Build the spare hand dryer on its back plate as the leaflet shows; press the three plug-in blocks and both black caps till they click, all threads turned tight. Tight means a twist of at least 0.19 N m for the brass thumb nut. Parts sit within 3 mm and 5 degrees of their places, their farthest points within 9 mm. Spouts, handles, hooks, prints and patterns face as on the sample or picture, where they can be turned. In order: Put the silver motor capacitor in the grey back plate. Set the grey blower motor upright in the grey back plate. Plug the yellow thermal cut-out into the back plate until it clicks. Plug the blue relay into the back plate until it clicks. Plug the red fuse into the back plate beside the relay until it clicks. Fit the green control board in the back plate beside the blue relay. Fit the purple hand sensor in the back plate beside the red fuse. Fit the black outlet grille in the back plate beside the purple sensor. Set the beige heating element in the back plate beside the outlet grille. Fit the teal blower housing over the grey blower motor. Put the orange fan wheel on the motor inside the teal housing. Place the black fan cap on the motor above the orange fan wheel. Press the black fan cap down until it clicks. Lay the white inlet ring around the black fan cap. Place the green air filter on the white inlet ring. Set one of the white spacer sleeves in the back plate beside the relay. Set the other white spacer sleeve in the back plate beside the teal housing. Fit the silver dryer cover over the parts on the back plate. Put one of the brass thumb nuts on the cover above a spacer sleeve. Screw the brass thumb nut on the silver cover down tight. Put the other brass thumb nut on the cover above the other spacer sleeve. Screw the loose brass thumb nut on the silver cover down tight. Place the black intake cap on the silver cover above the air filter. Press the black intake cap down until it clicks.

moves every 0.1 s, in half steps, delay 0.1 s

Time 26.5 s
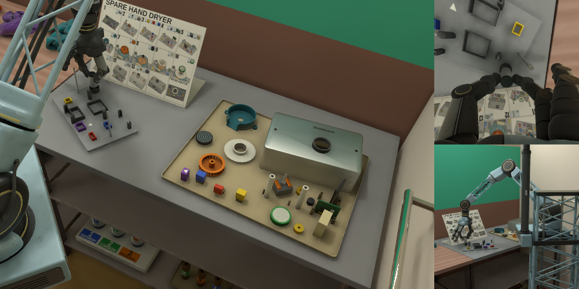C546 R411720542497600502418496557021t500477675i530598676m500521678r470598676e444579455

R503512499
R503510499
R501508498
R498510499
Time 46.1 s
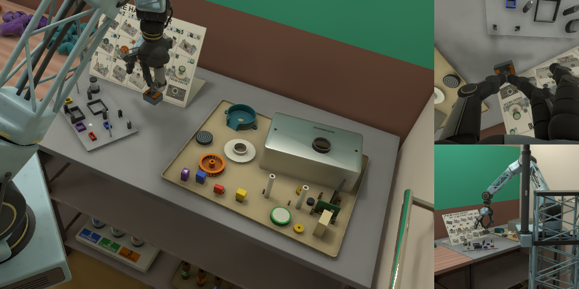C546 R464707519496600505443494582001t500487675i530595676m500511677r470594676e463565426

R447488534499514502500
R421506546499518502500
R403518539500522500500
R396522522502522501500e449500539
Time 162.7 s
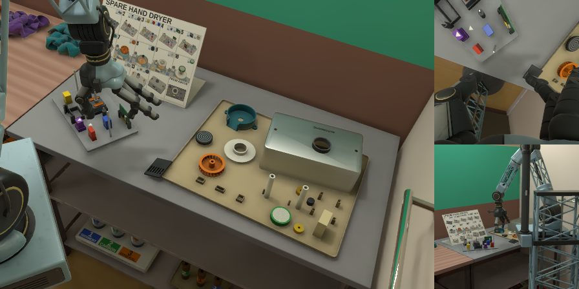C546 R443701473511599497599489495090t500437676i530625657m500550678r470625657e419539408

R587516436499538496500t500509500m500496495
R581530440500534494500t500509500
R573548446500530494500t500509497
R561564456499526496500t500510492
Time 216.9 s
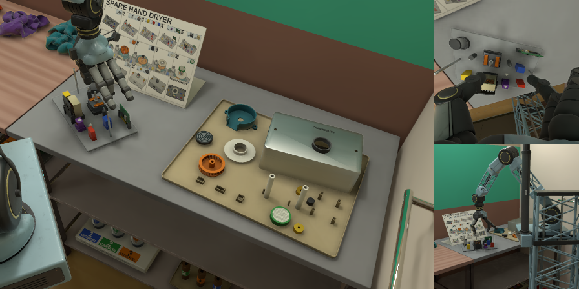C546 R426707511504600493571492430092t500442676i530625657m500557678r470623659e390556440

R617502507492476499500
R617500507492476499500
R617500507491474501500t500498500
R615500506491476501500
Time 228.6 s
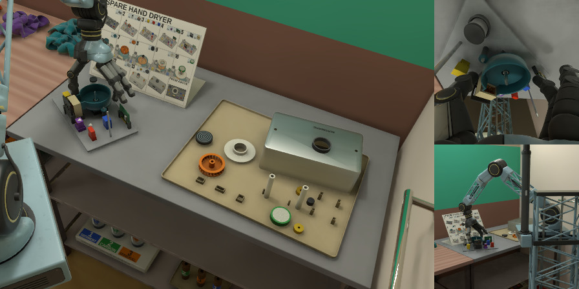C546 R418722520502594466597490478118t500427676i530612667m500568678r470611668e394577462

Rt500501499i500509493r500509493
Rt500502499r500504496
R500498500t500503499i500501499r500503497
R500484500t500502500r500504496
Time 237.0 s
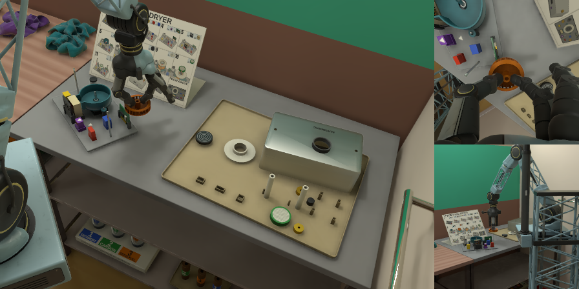C546 R453706498503600502590496542013t500481675i530595676m500517677r470597676e421549428

R411498552502462501500
R412500553502464501500
R415500552500464500500
R413502551500462500500
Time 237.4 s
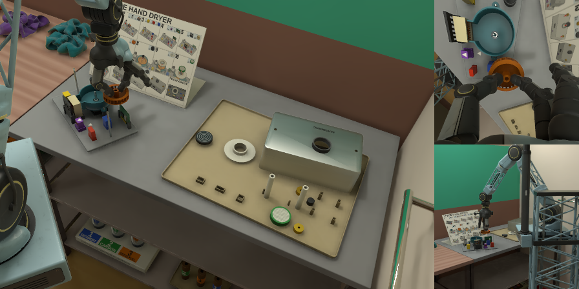C546 R435706509503600503576496565013t500481675i530595676m500517677r470597676e416550431

R418504551502464501500
R434514540502472501500
R456522527502480501500
R479518511
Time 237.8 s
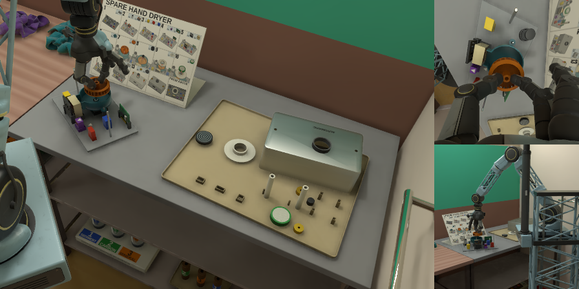C546 R420708518503600504559496581013t500481675i530595676m500517677r470597676e412553436

hold
hold
R500500500500500500500
hold
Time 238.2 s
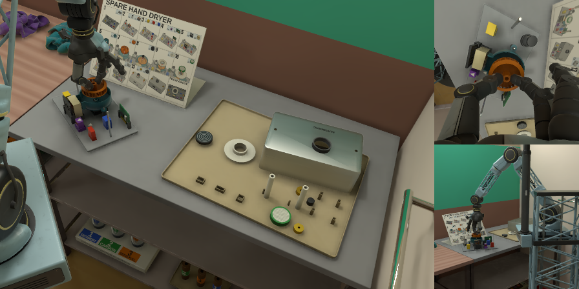C546 R418709519502600504557495582013t500481675i530595676m500517677r470597676e411555438

R500506500
R501512498501500503500
R501514498
R501510498
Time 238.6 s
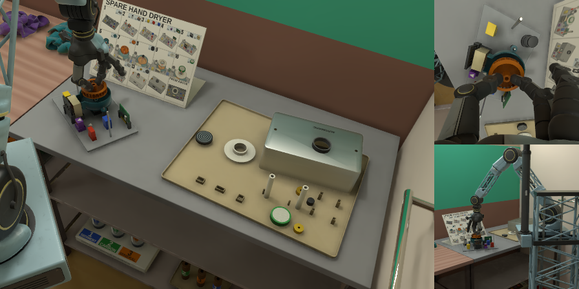C546 R418711519501600504557496582013t500481675i530595676m500517677r470597676e411555439

hold
hold
R502500501
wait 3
R500502500
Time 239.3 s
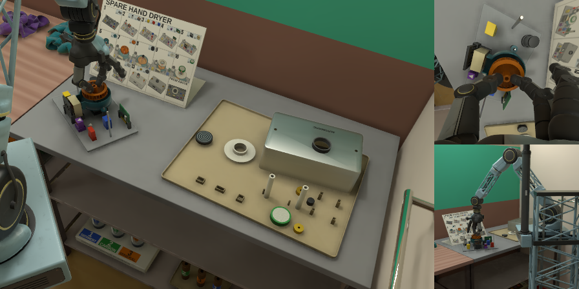C546 R418712519501600505557496582013t500481675i530595676m500517677r470597676e412556440

R500506500
R500512500
R501520498
R501526498
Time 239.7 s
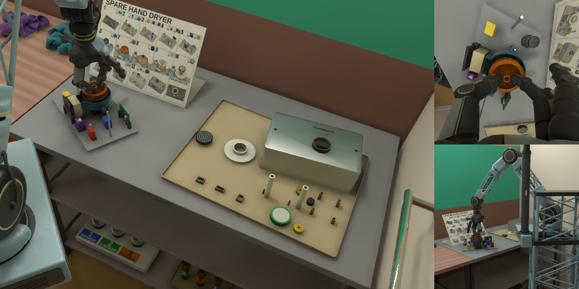C546 R418713519501600505557495582013t500481675i530595676m500517677r470597676e412556440

R501528498
R501526498
R500524500
R500524500
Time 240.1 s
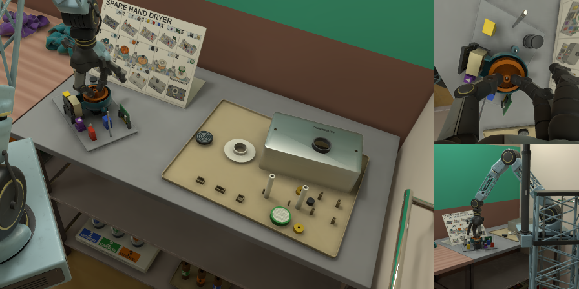C546 R418718519501600505557496582013t500481675i530595676m500517677r470597676e412558443

R501522498
R501516498
hold
hold
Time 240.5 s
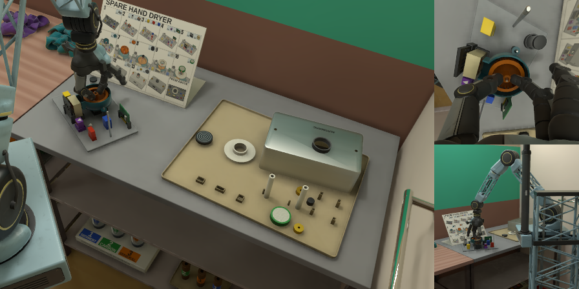C546 R418720519501600505557495582012t500481675i530595676m500517677r470597676e413560445

Rt500506498m500490497
Rt500502499m500497499
Rt500499500m500501500
hold
Rt500499500m500501500
Rt500499500m500501500
R501502498t500497500m500502500
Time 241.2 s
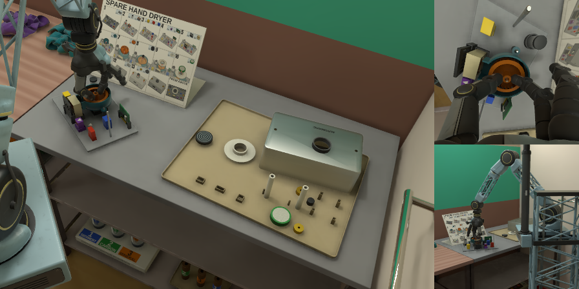C546 R418721519501600505557495582015t500480675i530595676m500519677r470597676e413560445

R500484500
R500468500t500496501
R500472500t500498501
R501488498i500512494r500511494
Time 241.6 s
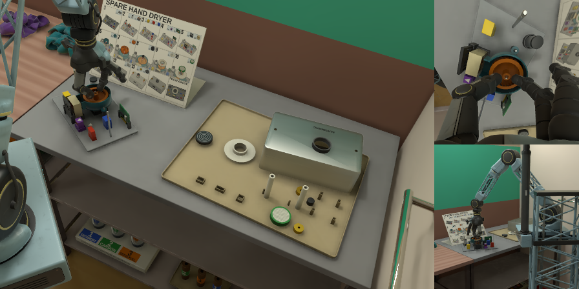C546 R418717519501600505557495582020t500478675i530595676m500520677r470597676e412559443

Rt500499500i500517491r500516490
Ri500520488m500501501r500516490
R501496498t500497500i500516489m500503501r500514490
R500480500t500495500i500514490m500505500r500513490
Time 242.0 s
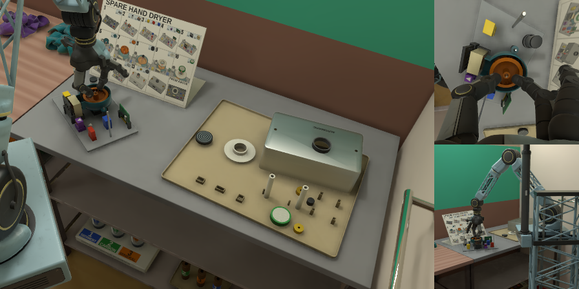C546 R418716519501600505557496582021t500477676i530612667m500521678r470613667e412558442

R503458499m500504500
R514432490500502500500i500506495m500503500r500506495
R535420481500506500500
R564438466497514501500
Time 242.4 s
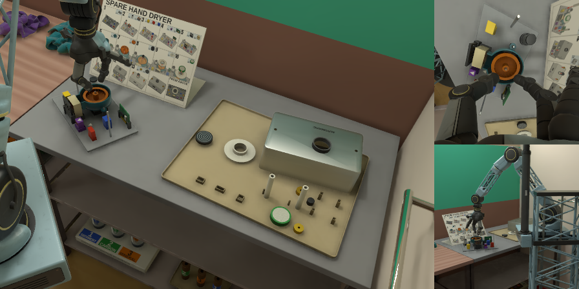C546 R420706518501600505558495581030t500472676i530623658m500525678r470623658e412554437

R587468453495518502500r500501499
R600492447495522502500
R605498447497522503500
R603500446497522501500
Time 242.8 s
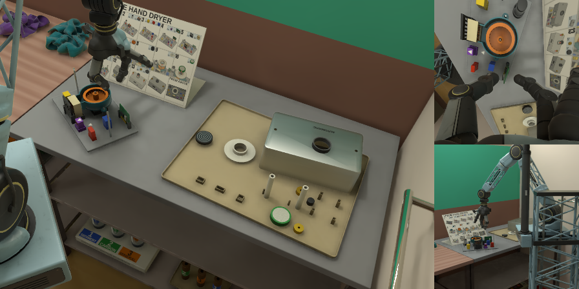C546 R438700509500600503568498573030t500472676i530624657m500525678r470624657e418549428

R603500446496522501500
R603500446496524501500e528498489
R603500446496524501500
R603500446496522501500
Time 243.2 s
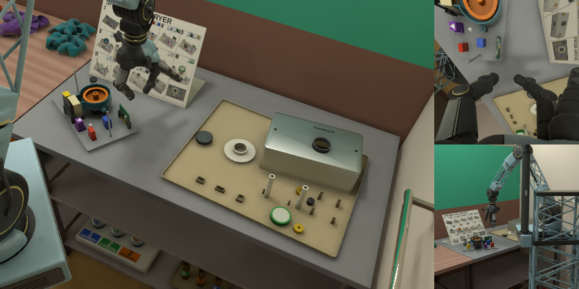C546 R459700498499600500579500561030t500472676i530624657m500525678r470625657e425548425

R603502446496522501500
R603500446496522499500
R603500446496522499500
R603498446496522499500
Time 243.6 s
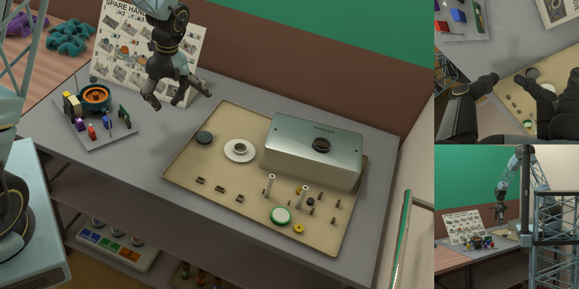C546 R480700487499600498588502548030t500472676i530624657m500525678r470625657e433548423

R604500444496522501500
R603500446496522501500
R601500445496522499500
R600500447496522499500
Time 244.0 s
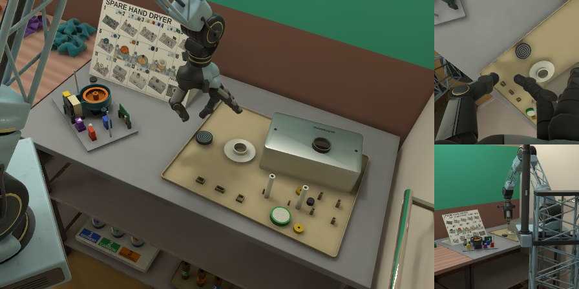C546 R501700476498600495594504533030t500472676i530624657m500525678r470625657e441551421

R601498445496522499500
R603500446496522499500
R605500447496522499500
R602500444496522499500
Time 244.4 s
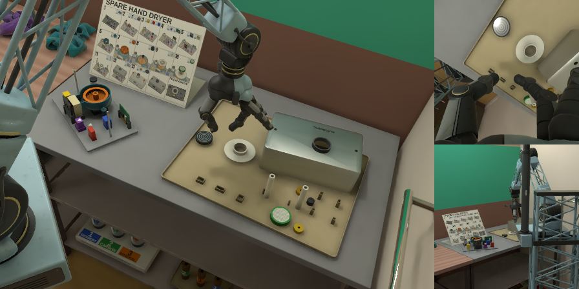C546 R522700466497600493598504518030t500472676i530624657m500525678r470625657e450554421

R603500446496522499500
R601500445496522499500
R603500446496522499500
R603500446497522497500
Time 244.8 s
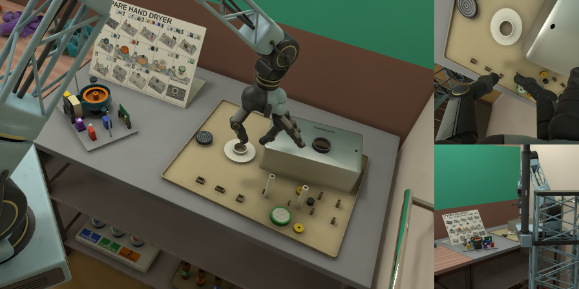C546 R543700455496600491600504502031t500472676i530624657m500525678r470625657e461560421

R601500445495522496500
R600500447495522496500
R603502446496522499500
R603504446496522499500
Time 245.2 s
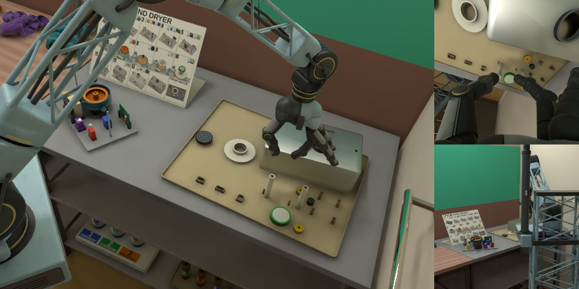C546 R564700444496599489599503486031t500472676i530624657m500525678r470625657e473568420

R598510447497522497500
R577538458497518497500
R556570469497512497500
R534592483499506497500
